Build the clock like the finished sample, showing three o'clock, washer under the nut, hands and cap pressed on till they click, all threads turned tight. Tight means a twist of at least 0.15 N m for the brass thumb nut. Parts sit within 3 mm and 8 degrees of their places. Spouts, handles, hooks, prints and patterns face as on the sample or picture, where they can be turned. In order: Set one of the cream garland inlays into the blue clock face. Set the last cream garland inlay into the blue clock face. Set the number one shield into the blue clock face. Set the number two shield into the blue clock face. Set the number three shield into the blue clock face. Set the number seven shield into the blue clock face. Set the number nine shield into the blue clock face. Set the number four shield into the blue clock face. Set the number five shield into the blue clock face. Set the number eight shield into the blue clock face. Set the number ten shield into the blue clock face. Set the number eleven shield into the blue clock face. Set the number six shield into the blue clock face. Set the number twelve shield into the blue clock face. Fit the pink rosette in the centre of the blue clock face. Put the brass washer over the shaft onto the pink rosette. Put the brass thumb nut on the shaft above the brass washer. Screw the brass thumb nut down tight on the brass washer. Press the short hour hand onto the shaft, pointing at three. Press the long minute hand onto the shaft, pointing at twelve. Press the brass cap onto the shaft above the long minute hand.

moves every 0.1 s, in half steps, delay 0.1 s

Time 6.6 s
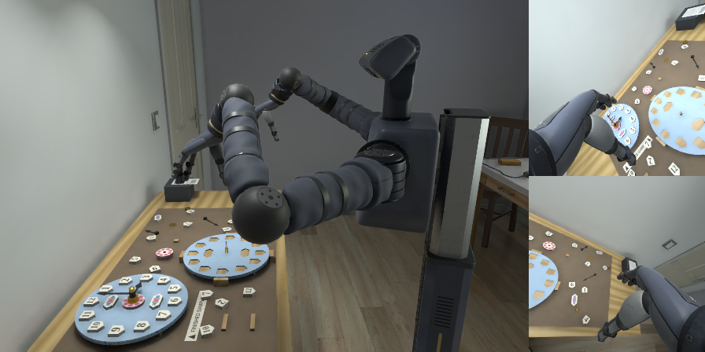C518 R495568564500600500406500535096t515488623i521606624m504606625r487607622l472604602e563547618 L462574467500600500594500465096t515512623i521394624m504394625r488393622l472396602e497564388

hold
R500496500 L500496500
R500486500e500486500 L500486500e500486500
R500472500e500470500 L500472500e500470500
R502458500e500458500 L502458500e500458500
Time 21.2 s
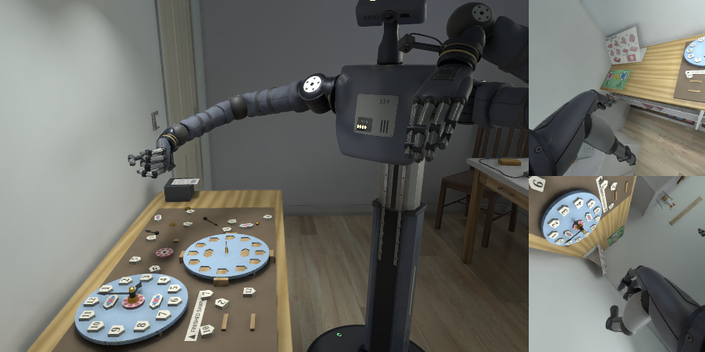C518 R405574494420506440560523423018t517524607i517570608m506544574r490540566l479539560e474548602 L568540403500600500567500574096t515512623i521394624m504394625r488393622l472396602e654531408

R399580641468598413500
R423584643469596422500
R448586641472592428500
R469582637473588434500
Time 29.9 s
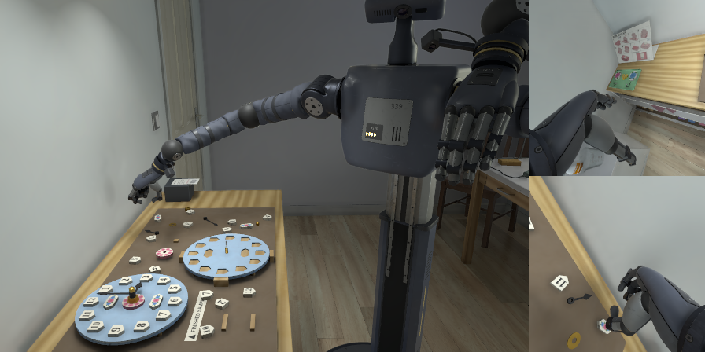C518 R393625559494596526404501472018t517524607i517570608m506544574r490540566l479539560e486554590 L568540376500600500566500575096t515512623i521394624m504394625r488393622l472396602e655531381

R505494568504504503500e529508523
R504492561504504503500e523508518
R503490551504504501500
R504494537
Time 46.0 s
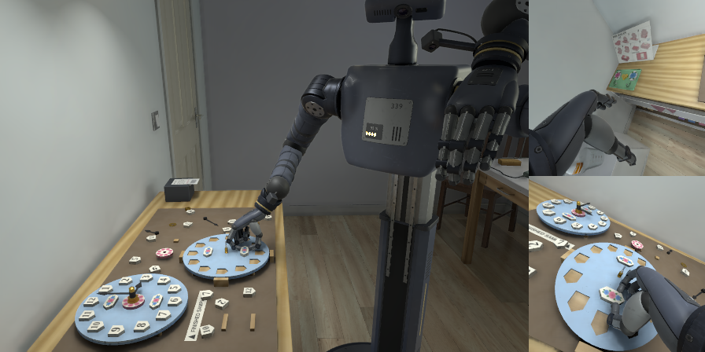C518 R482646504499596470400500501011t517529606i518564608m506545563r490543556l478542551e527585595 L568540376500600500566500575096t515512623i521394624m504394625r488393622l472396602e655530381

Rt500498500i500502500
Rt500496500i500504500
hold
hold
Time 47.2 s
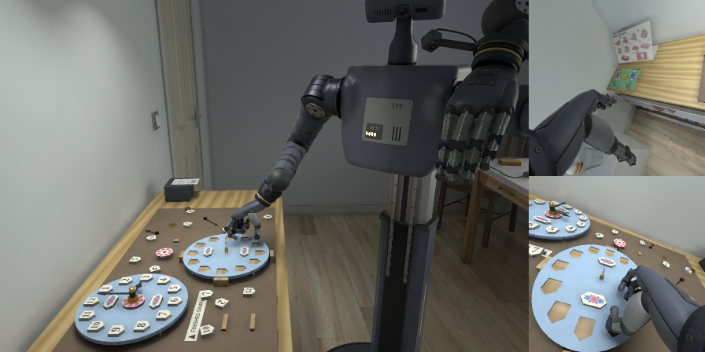C518 R479640514493595471402500522019t517523606i517571608m506544573r490540562l478539557e533582599 L568540376500600500566500575096t515512623i521394624m504394625r488393622l472396602e655530381

R480496596500560500500m500500501r500500502l500500502e561504500
R479500598500560500500r500500502e554508495
R478502596502560500500r500500502e545514487
R478504596502562500500e538518482
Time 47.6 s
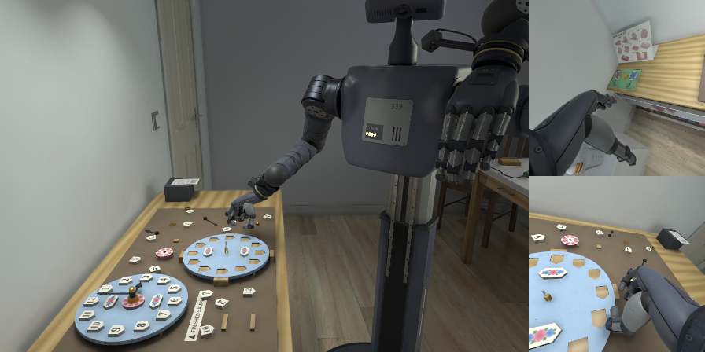C518 R475639535482595476421500561019t517523606i517571608m506543574r490541564l478539559e546582599 L569541376500600500566500575096t515512623i521394624m504394625r488393622l472396602e655531381

R478510594500560500500e528522478
R478516592500558500500e520528475
R480520582502552500500e511528473
R484522568502544498500e502524476
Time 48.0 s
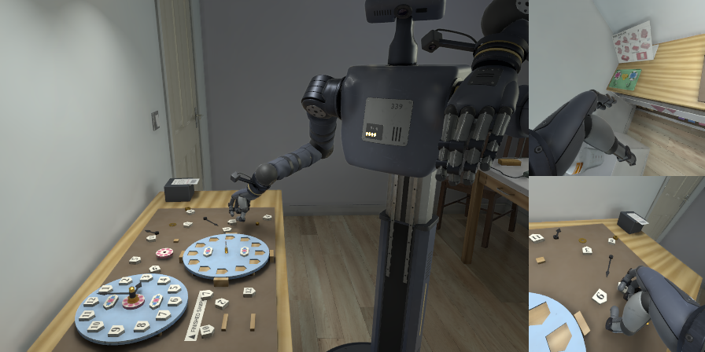C518 R471640553474595485450500587019t517523606i517571608m506543574r490540566l478539560e552586595 L569541376500600500566500575096t515512623i521394624m504394625r487393622l472396602e655531381

R488518547500532500500e497518483
R493512529500520500500e498512489
R498504514
hold
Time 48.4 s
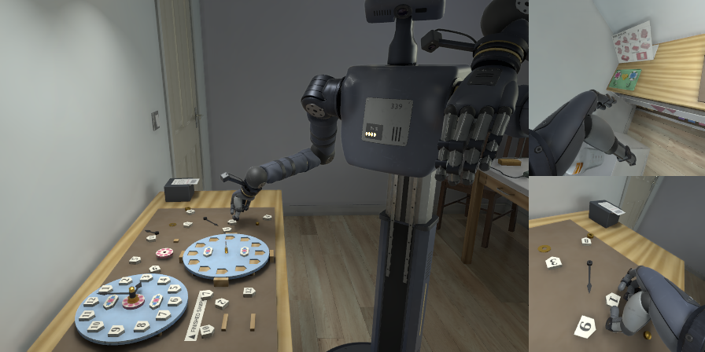C518 R468645567471596493479501598019t517523606i517571608m506543574r490540566l478539560e553590592 L568541376500600500566500575096t515512623i521394624m504394625r488393622l472396602e655531381

hold
hold
hold
R498504500
R498508500
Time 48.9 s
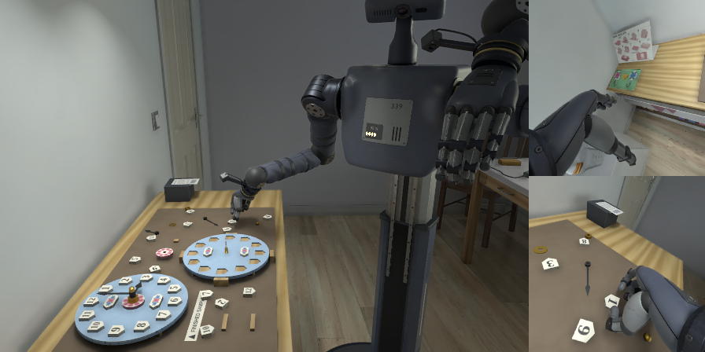C518 R468645567471596494479500598019t517523606i517571608m506543574r490540566l478539560e553590591 L568540376500600500566500575096t515512623i521394624m504394625r488393622l472396602e655530381

R500514500
R502520500
R500524500
R500522498t501504500i501496500
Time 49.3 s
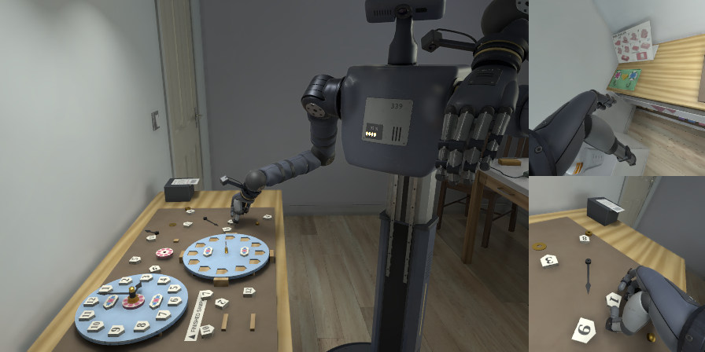C518 R467648567471596494479500598019t517523606i517571608m506543574r490540566l478539560e553591591 L568540376500600500566500575096t515512623i521394624m504394625r487393622l472396602e655530381

R500516500t501505500i501495500
R500508500i501495500
R500504500i500495500
Rt500499500i500498499
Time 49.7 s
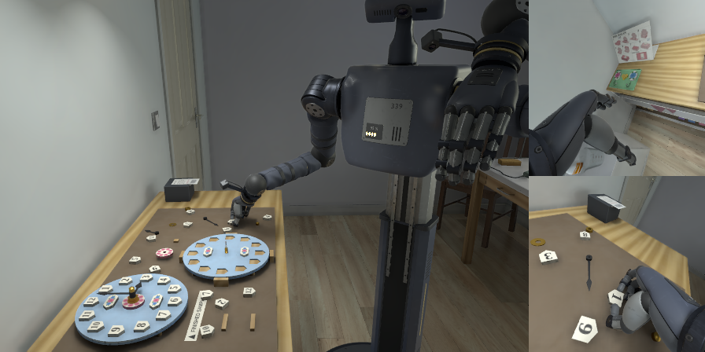C518 R467651567471596494479500598013t517527606i518567608m506543574r490540566l478539560e553592589 L568540376500600500566500575096t515512623i521394624m504394625r488393622l472396602e655530381

Rt499501499i500497498m500500498r500500499l501500498
Rt500504498i501495497m500500497r500500497
Rt500505498m500500497l501500497
Rt500506498i501493498m500500497r500500497
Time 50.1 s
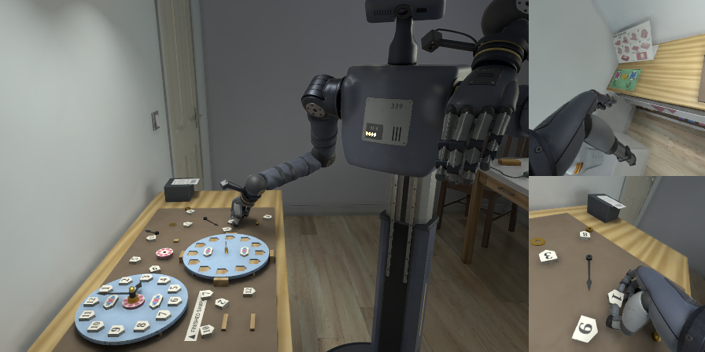C518 R467651567471596494479500598013t517527606i517566607m506544572r490540564l479539558e553592589 L568540376500600500566500575096t515512623i521394624m504394625r488393622l472396602e655531381

Rm500500497r500500497l501500497
Rm500500497
R500500502m500500497r500500497l500500498
R500496500m500500497l500500498
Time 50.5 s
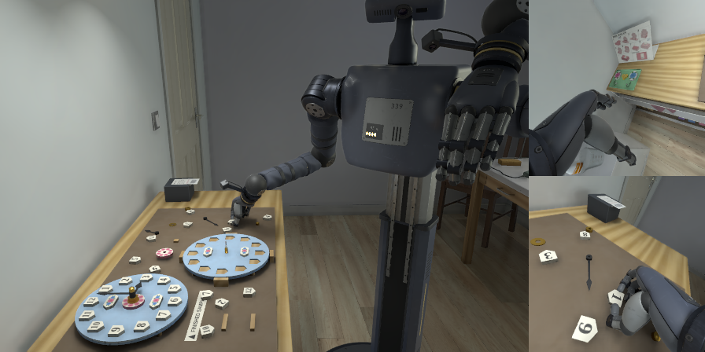C518 R467651567471596494479500598013t517527606i517566608m506544568r490540561l479539555e553592589 L569540376500600500566500575096t515512623i521394624m504394625r488393622l472396602e655530381

R500488500500498500500m500500497r500501497l500500498
R497478493500490500500e495486517
R494472487500478500500m500500497l500501498e493474527
R490472478500462500500m500501498r499501498e492462537
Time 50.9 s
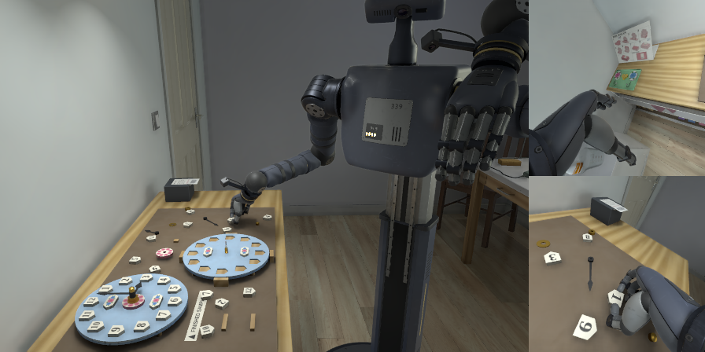C518 R467648566472596492474500597013t517527606i517566608m506544565r491541558l479539553e553591591 L568541376500600500566500575096t515512623i521394624m504394625r487393622l472396602e655531381

R485476469500446500500e488450545
R482480462500436500500e481440550
R482484460500434500500m500501499r500502499l500501499
R480486460498432502500e489456529
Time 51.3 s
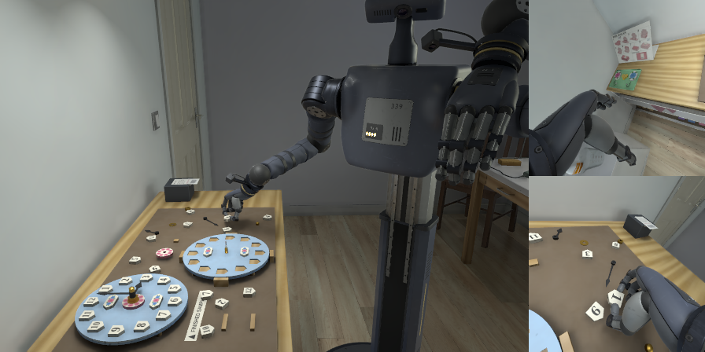C518 R464643560476596483443500582013t517527606i517566608m506545563r490542556l479540552e550581600 L568540376500600500566500575096t515512623i521394624m504394625r488393622l472396602e655531381

R480490460498432500500e501476516
R480494460500432500500e498484510
R481496458500432502500e482482511
R478498460500432502500e465474514
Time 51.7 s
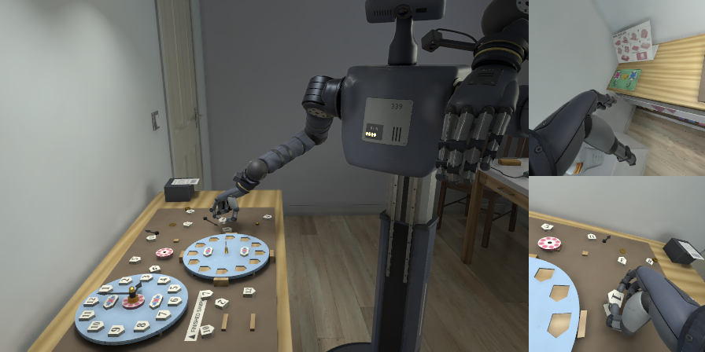C518 R460641550489596473407500538013t517527606i517566608m506545562r490543556l478541551e548574605 L569540376500600500566500575096t515512623i521394624m504394625r488393622l472396602e655531381

R478500460498432500500e444466517
R479500458498432500500e424456518
R481500458500432502500e406444514
R482500462500440502500e399436507
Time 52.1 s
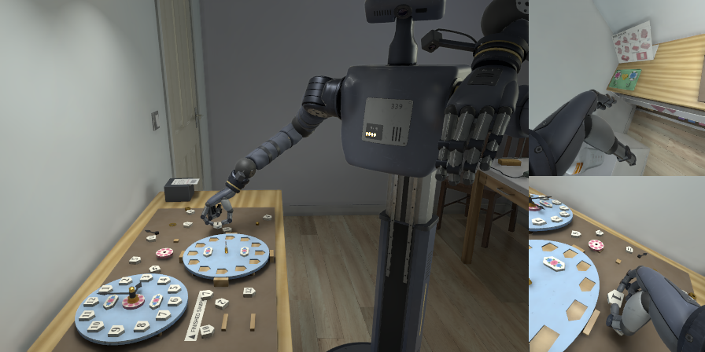C518 R456641540504595471401500488013t517527606i517566608m506545562r490543556l478541551e536567608 L568541376500600500566500575096t515512623i521394624m504394625r488393622l472396602e655531381

R483500467500448500500e397434497
R487500469500450500500e405446486
R487500471500454500500e422462481
R486500473500456500500e445490478
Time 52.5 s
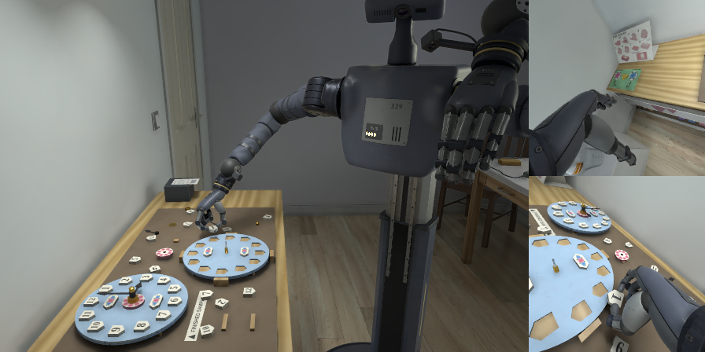C518 R453641533515596475414500450013t517527606i517566608m506545562r490543556l478541551e515554608 L568540376500600500566500575096t515512623i521394624m504394625r487393622l472396602e655531381

R487500471500454500500e471530477
R484500463500444500500e483566469
R483502455500436500500
R482504452498432500500
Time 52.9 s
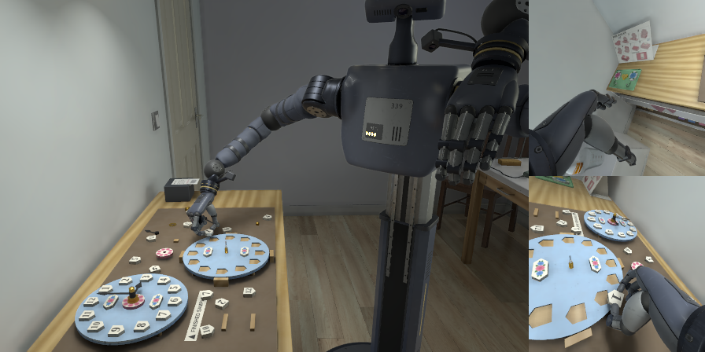C518 R450642527523596482438500421013t517527606i517566608m506545562r490543556l478541551e506559603 L569540376500600500566500575096t515512623i521394624m504394625r488393622l472396602e655530381

R481506454500432500500
R481504456500436502500
R484502463500444502500
R490500474500460500500
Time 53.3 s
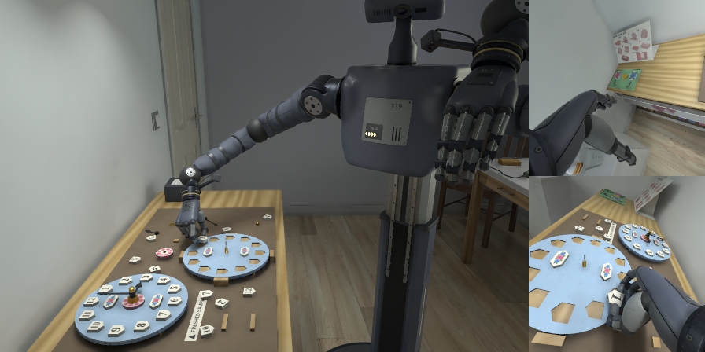C518 R446643518529596495482500402013t517527606i517566608m506545562r490543556l478541551e493567590 L568540376500600500566500575096t515512623i521394624m504394625r488393622l472396602e655530381

R494500485500476500500
R497500491
hold
hold
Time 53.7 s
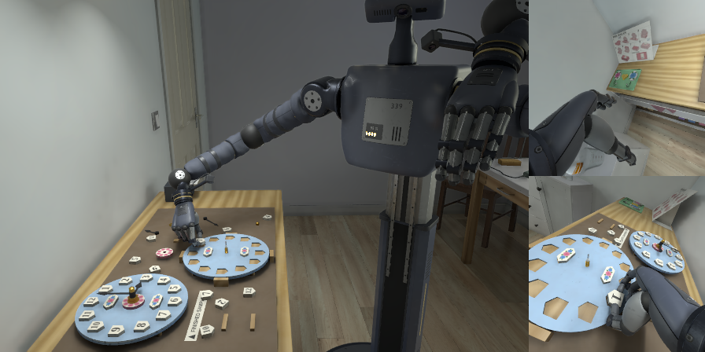C518 R445643515530595500498500400013t517527606i517566608m506545562r490543556l478541551e488571582 L568540376500600500566500575096t515512623i521394624m504394625r488393622l472396602e655530381

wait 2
R500502500500498500500
R500504500500496500500
R500506500500496500500
R500508500
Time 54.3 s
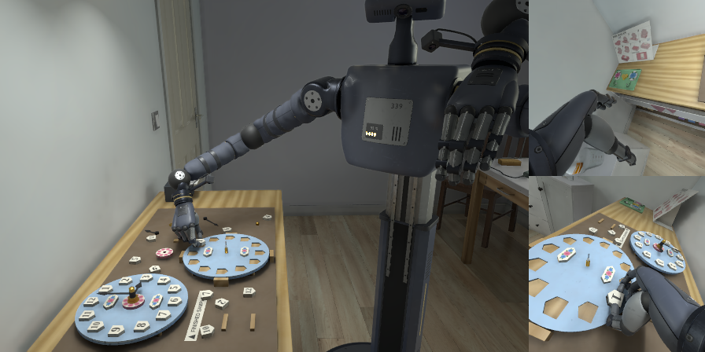C518 R445644515530595500499500400013t517527606i517566608m506545562r490543556l478541551e488572581 L568540376500600500566500575096t515512623i521394624m504394625r488393622l472396602e655530381

R502508500
R502506500
hold
hold
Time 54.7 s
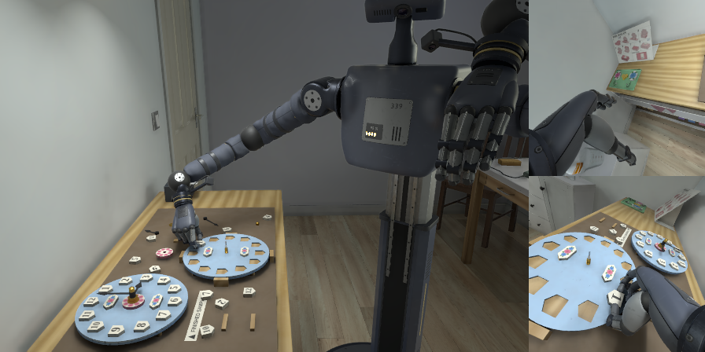C518 R445645515530595500500500400013t517527606i517566608m506545562r490543556l478541551e488573581 L568540376500600500566500575096t515512623i521394624m504394625r488393622l472396602e655530381

hold
R500500500t500503499i501496499
R500502500t500499500i500499500
Rt500498500i500502500
Rt500497500i500503500
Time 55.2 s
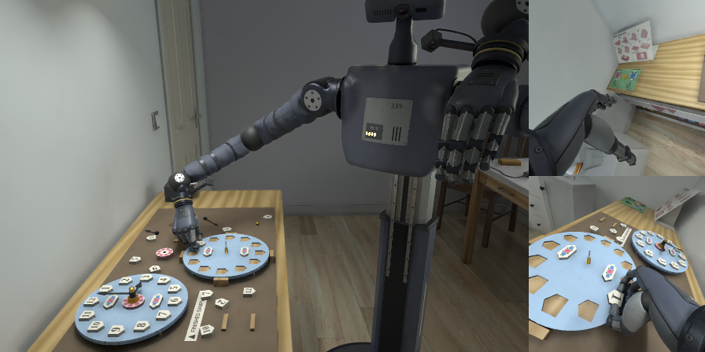C518 R445645515530595500500500400014t517527607i518566608m506545562r490543556l478541551e488573580 L568540376500600500566500575096t515512623i521394624m504394625r488393622l472396602e655530381

Rt499496500i499504500
hold
Rt500499500m500499505r500498504l500500503
R500494500i500502500
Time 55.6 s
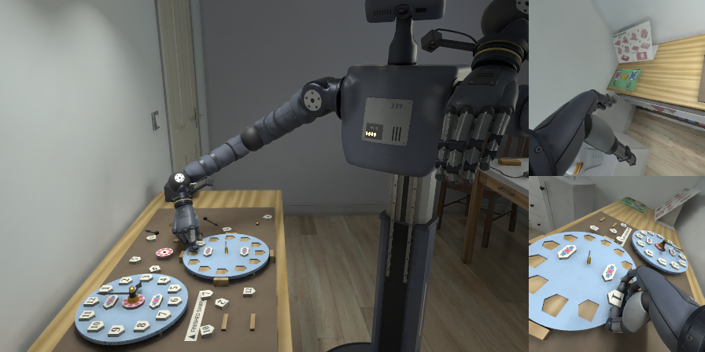C518 R445646515530595500500500400020t517522607i517570608m506545563r490543556l478541551e488573580 L568540376500600500566500575096t515512623i521394624m504394625r488393622l472396602e655530381

R502488498
R507478485500504500500i500501499m500499504r500499504l500500502
R511474469500508500500i500500499m500499505r500499505l501498503
R520476444500514500500m500499505l501498503
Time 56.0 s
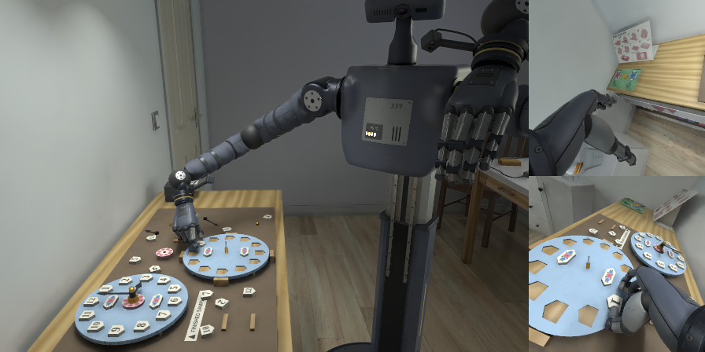C518 R446642513530595500498500400019t517523607i517571608m506544569r490541561l478541554e488572581 L568540376500600500566500575096t515512623i521394624m504394625r488393622l472396602e655530381

R528482422500518500500m500500504l501498503
R534488406498522500500r500500502l501499503e494506489
R537492401498524500500r500500502l500500502
R537496399500524500500
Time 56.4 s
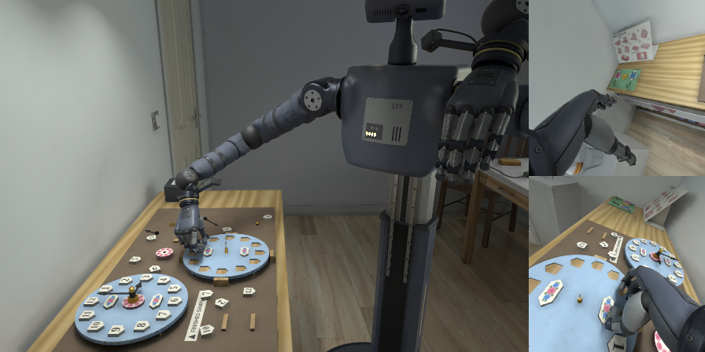C518 R451639498530595496486500401019t517523607i517571607m506543573r490540564l479539558e488571581 L568540376500600500566500575096t515512623i521394624m504394625r488393622l472396602e655531381

R537498399500524500500l500500501
R537498399498524500500
R537502399498524502500
R537508399500524502500
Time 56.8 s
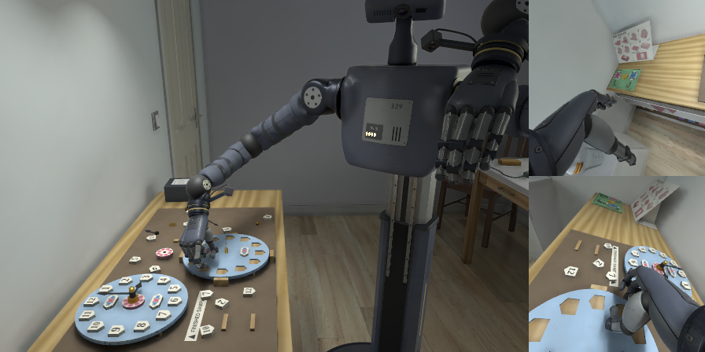C518 R460639473528595490467500406019t517523607i517571607m506543574r490540566l479539559e486578573 L568540376500600500566500575096t515512623i521394624m504394625r488393622l472396602e655531381

R537514401500524500500
R534520410498522500500
R527524423500520500500
R519520446500514500500
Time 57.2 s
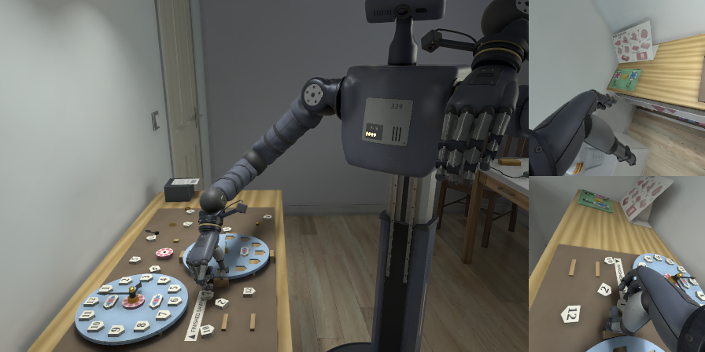C518 R467642452526595486452500412019t517523607i517571607m506543574r490540566l479539559e489590559 L568540376500600500566500575096t515512623i521394624m504394625r488393622l472396602e655531381

R512510466500508502500
R506506487500504502500
hold
R500500502
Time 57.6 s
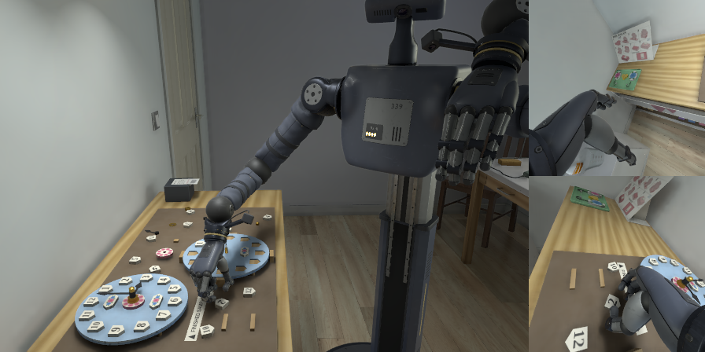C518 R470645446525596484447500415019t517523607i517571607m506543574r490540566l479539559e492595551 L568540376500600500566500575096t515512623i521394624m504394625r488393622l472396602e655531381

hold
hold
R500504500
R500508500
R500516502
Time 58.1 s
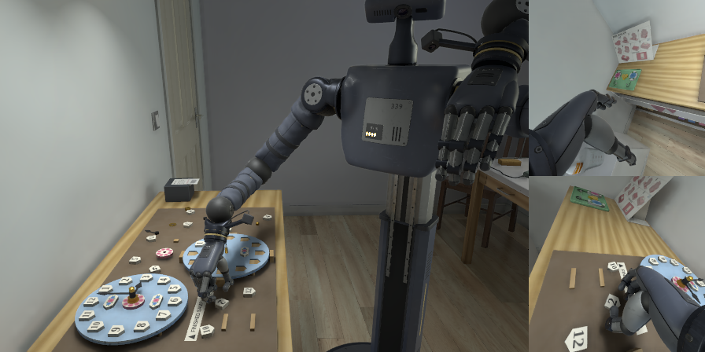C518 R469645446525596484447500415019t517523607i517571607m506543574r490540566l479539559e492595551 L568540376500600500566500575096t515512623i521394624m504394625r487393622l472396602e655531381

R500520502
R502522500
R502522500t500504500i500496500
R502516500t500505500
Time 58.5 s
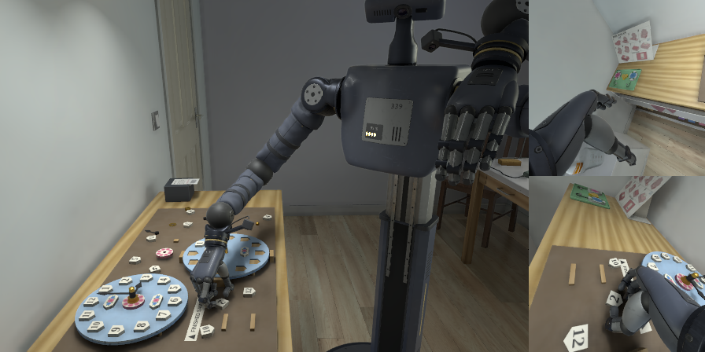C518 R469649446525596484447500415019t517523607i517571607m506543574r490540566l479539559e493596551 L568540376500600500566500575096t515512623i521394624m504394625r488393622l472396602e655531381

R500510500i500495501
Ri500495500
Rt500498500i500499500
Rt500500499i501498498m500500499r500500499l500501499
Rt500503498i501496498m500500497r500500497l501500497
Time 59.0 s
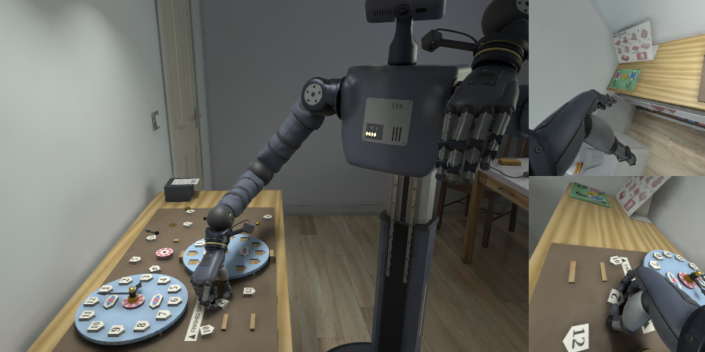C518 R469651446525596484447500415013t517526607i517566608m506543574r490540566l479539559e494597551 L569540376500600500566500575096t515512623i521394624m504394625r488393622l472396602e655531381

Rt500505498i501495498
Rt500506498i500494498m500500497r500500497l501500497
Rm500500497r500500497l501500497
Ri501494498m500500497r500500497
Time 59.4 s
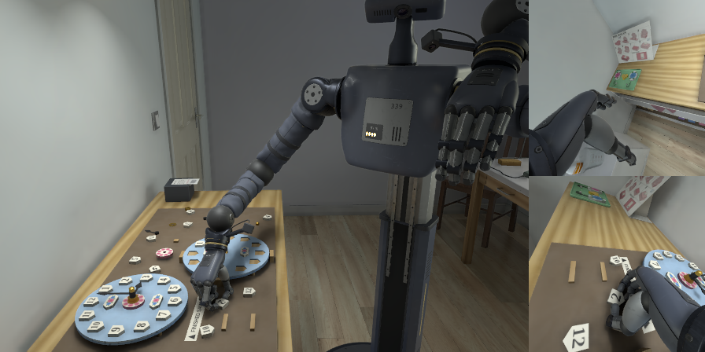C518 R470651446525596484447500415013t517527606i518566607m506543571r490540563l479539556e494597551 L568540376500600500566500575096t515512623i521394624m504394625r488393622l472396602e655531381

Rm500500497r500500497l500500498
R500494500m500500497r500500497l500500498
R500486502500498500500
R499476508500490500500i501493498m500500497r500501498l500501498
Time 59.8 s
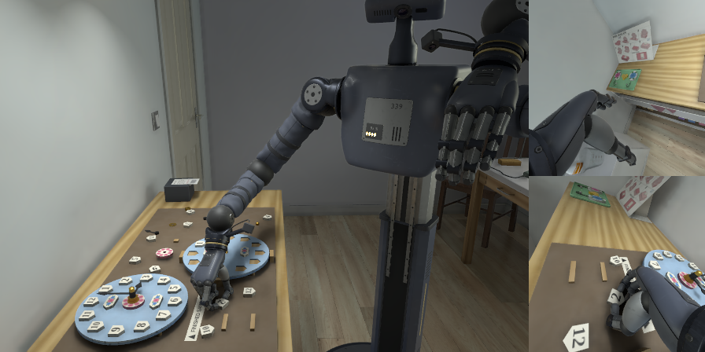C518 R470651446525596484447500415012t517527606i517566607m506544567r490540559l479539554e494597551 L568540376500600500566500575096t515512623i521394624m504394625r488393622l472396602e655531381

R495468515500478500500
R493464527500462500500
R492466537500446500500m500501498r499501499l500501499e459456515
R488468545500436500500e464462506
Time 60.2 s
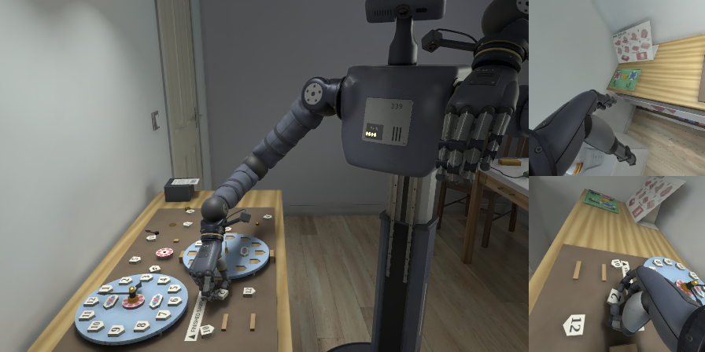C518 R469646449526596487457500410012t517527606i517566608m506544564r491541558l479540552e488591554 L569540376500600500566500575096t515512623i521394624m504394625r488393622l472396602e655531381

R488468547500432498500
R490468547500432498500m500501500r500501499l500501500
R490472547500432500500
R490478549500430500500
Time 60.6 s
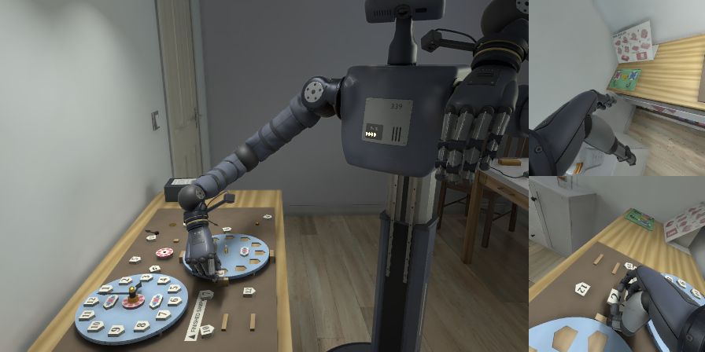C518 R467638460529596503509500400013t517527606i517566608m506545562r490542557l478541551e481584554 L568540376500600500566500575096t515512623i521394624m504394625r487393622l472396602e655531381

R492484547500430498500
R492492547500430498500
R492498547502432500500
R492500547502432500500
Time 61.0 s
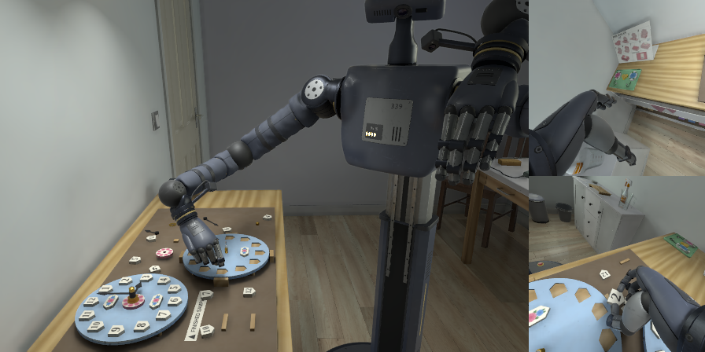C518 R465634471525596516557499418013t517527606i517566608m506545563r490542556l478542551e477580548 L568540376500600500566500575096t515512623i521394624m504394625r488393622l472396602e655531381

R494500548502430500500
R494500550502430500500
R494500550502432500500
R494502550500432500500e481472491
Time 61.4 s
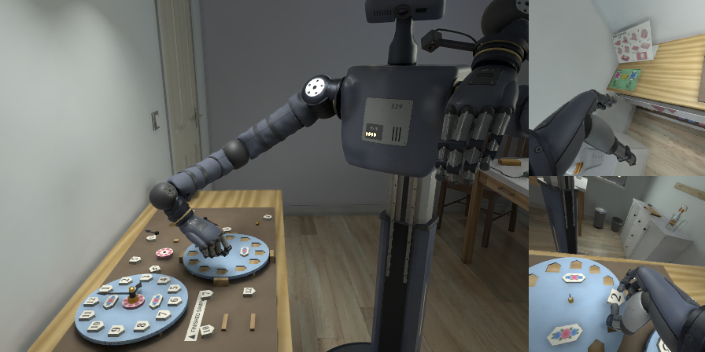C518 R463634482513596526590500456013t517527606i517566608m506545563r490542556l478542551e474578541 L568540376500600500566500575096t515512623i521394624m504394625r488393622l472396602e655531381

R494502550500430500500e474456500
R491500551500432502500e473450505
R493500552500432500500e478454508
R493500552502432500500e482458511
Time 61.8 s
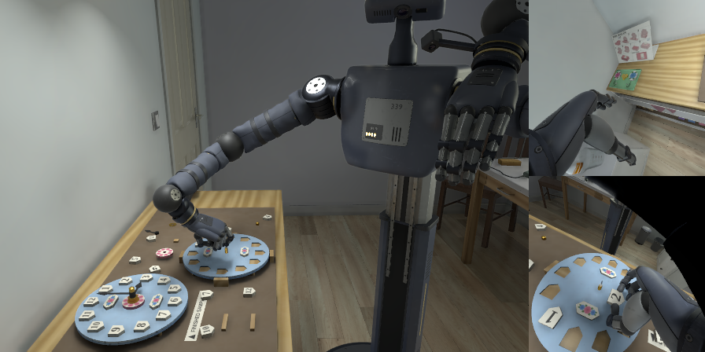C518 R461634493498596529600500506013t517527606i517566608m506545563r490542556l478542551e470570541 L568540376500600500566500575096t515512623i521394624m504394625r488393622l472396602e655531381

R495500552502432500500e487466516
R495504552500432500500e492474523
R493510552500432500500
R493516554500432500500
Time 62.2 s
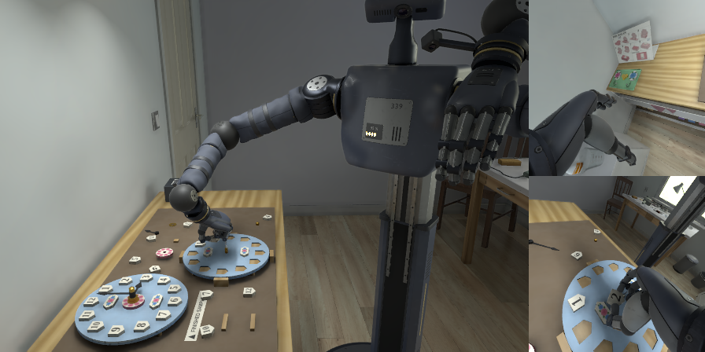C518 R459635504484596524584500555013t517527606i517566608m506545563r490542556l478542551e467562545 L568540376500600500566500575096t515512623i521394624m504394625r487393622l472396602e655530381

R493520554500432500500
R493522554502432500500
R493522552502434500500
R492520547500438500500
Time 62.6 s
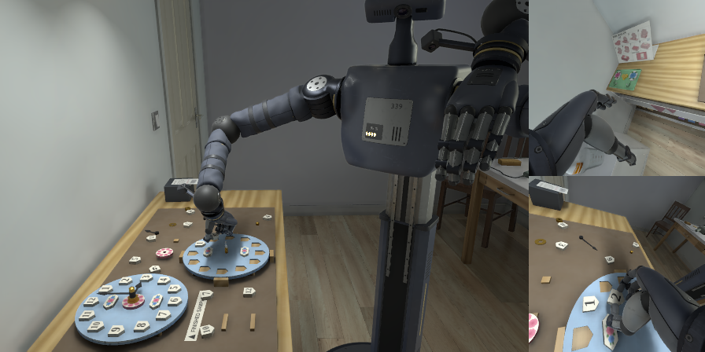C518 R457639515473595513546500589013t517527606i517566608m506545563r490542556l478542551e467560553 L568540376500600500566500575096t515512623i521394624m504394625r488393622l472396602e655531381

R493518543500444500500
R497512532500460500500
R499506520500476500500
R499504508500488500500
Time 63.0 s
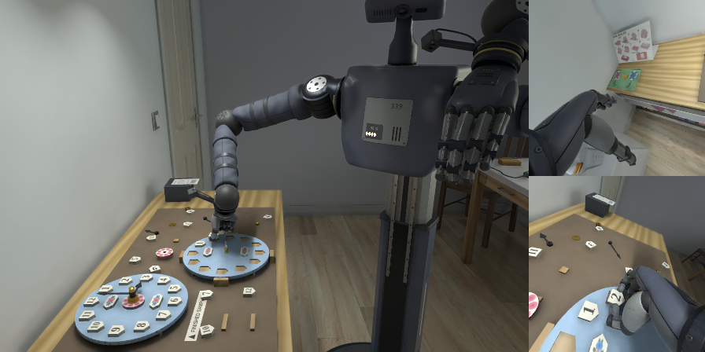C518 R456642524470596502507500600013t517527606i517566608m506545563r490542556l478542551e469556562 L568540376500600500566500575096t515512623i521394624m504394625r488393622l472396602e655531381

hold
hold
hold
hold
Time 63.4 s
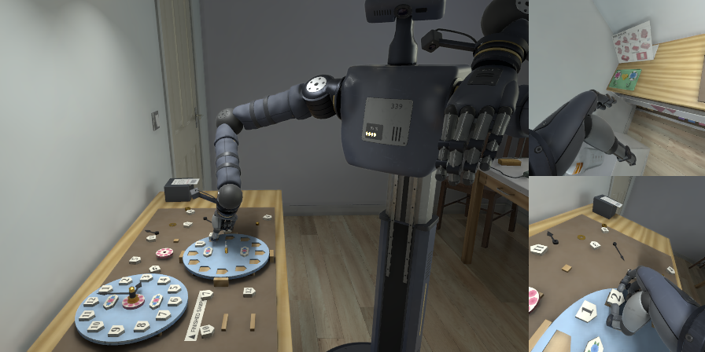C518 R456643524470596500502500600013t517527606i517566608m506545563r490542556l478542551e469555563 L568540376500600500566500575096t515512623i521394624m504394625r487393622l472396602e655531381

R498504498500502500500
R498508498
R498506498
R500504500
R500504500
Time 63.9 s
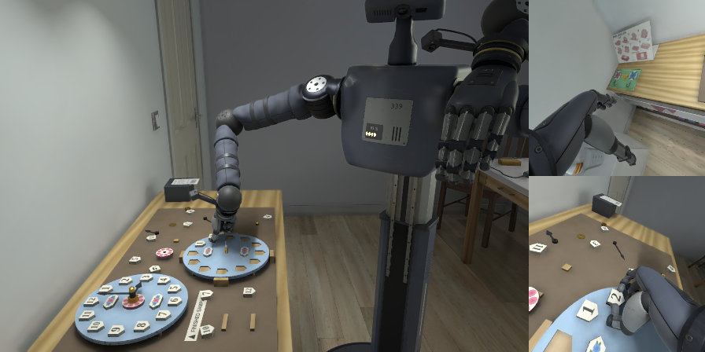C518 R455644524471596501503500600013t517527606i517566608m506545563r490542556l478542551e469556563 L568540376500600500566500575096t515512623i521394624m504394625r488393622l472396602e655531381

R500506500t500505499i501493497r500501499
R500504500
R502504500
hold
